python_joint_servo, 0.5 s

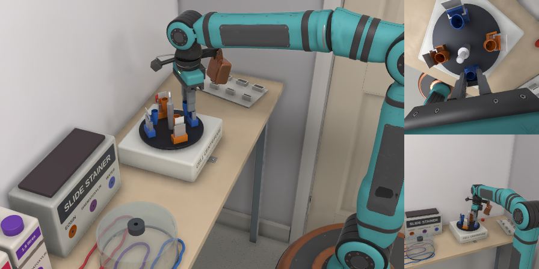R joints 17 -5 106 0 78 130, 583 -158 147, 0 0 -100, 54 -84 0, 24. Camera 343 1014 943, 14 -79 -60, -99 -17 0
arm.servo_j([0.295, -0.082, 1.852, 0.005, 1.366, 2.272])
arm.gripper.move(0.024)

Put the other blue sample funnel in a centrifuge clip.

arm.servo_j([0.293, -0.075, 1.887, 0.005, 1.323, 2.273])
arm.gripper.move(0.000)
